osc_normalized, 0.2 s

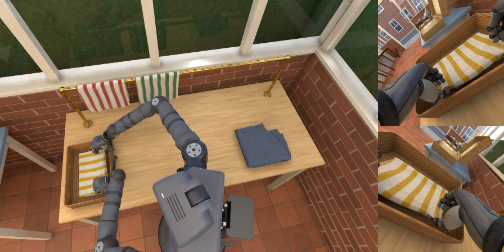R 636 -308 57, 8 9 -99, 93 35 11, 28, tips 15 25 124, 21 68 125, 4 68 125, -13 68 122, -27 70 109. L 552 -121 60, 12 -4 -99, -94 -31 -10, 17, tips 15 -30 124, 21 -63 125, 4 -63 126, -13 -63 121, -28 -65 110. Base. Camera 70 118 1273, 5 -49 -87, -99 -15 3

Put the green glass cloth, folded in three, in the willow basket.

[-0.013, -0.007, 0.065, 0.000, 0.000, 0.000, 0.42, 0.000, 0.000, 0.000, 0.000, 0.000, 0.000, 0.000, 0.000, 0.000, 0.000, 0.000, 0.000, 0.000, 0.000, 0.000, 0.005, -0.003, 0.072, 0.000, 0.000, 0.000, 0.63, 0.000, 0.000, 0.000, 0.000, 0.000, 0.000, 0.000, 0.000, 0.000, 0.000, 0.000, 0.000, 0.000, 0.000, 0.000, 0.000, 0.000, 0.000]
